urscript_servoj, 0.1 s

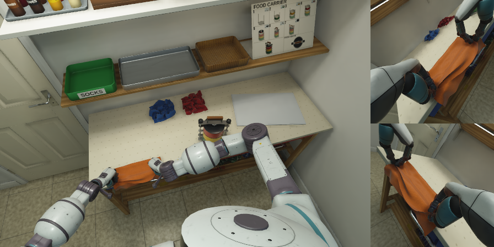R joints 86 18 -106 104 24 -65 82, 600 163 827, 6 -1 -100, 91 42 5, 0, tips 23 52 151, 30 70 154, 6 68 153. L joints 58 76 -73 105 60 -26 13, 610 421 828, 6 0 -100, -90 43 -5, 0, tips 21 -54 151, 29 -68 154, 6 -68 152. Torso joints 530. Base. Camera 58 113 2036, 56 -14 -81, -27 -96 -2
servoj([1.5040, 0.3094, -1.8545, 1.8095, 0.4231, -1.1280, 1.4330]) # right
rq_move(255) # right
set_thumb([0.023, 0.052, 0.151]) # right
set_index([0.030, 0.070, 0.154]) # right
set_middle([0.006, 0.068, 0.153]) # right
servoj([1.0140, 1.3225, -1.2693, 1.8257, 1.0449, -0.4527, 0.2343]) # left
rq_move(255) # left
set_thumb([0.021, -0.054, 0.151]) # left
set_index([0.029, -0.068, 0.154]) # left
set_middle([0.006, -0.068, 0.152]) # left
set_torso([0.530])
set_base([0.000, 0.000, 0.0000])

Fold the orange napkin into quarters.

set_thumb([0.025, 0.071, 0.143]) # right
set_index([0.029, 0.054, 0.148]) # right
set_middle([0.006, 0.062, 0.150]) # right
servoj([1.0140, 1.3225, -1.2693, 1.8258, 1.0439, -0.4533, 0.2349]) # left
set_thumb([0.024, -0.071, 0.144]) # left
set_index([0.029, -0.052, 0.148]) # left
set_middle([0.006, -0.064, 0.150]) # left
set_base([0.000, 0.000, 0.0003])
